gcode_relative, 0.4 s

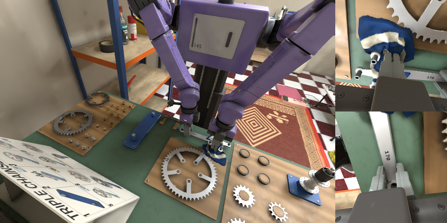R 342 11 10, -1 15 -99, 100 4 0, 21. L 376 141 28, 1 0 -100, 1 -100 0, 3. Base. Camera 840 99 546, -70 -28 -65, -43 90 8

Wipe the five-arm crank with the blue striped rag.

T1 G91 G1 X0.0 Y0.0 Z0.0 A0.0 B0.0 C0.0 S0.3
T2 G91 G1 X-5.9 Y-0.4 Z-0.3 A0.0 B0.0 C0.0 S5.1
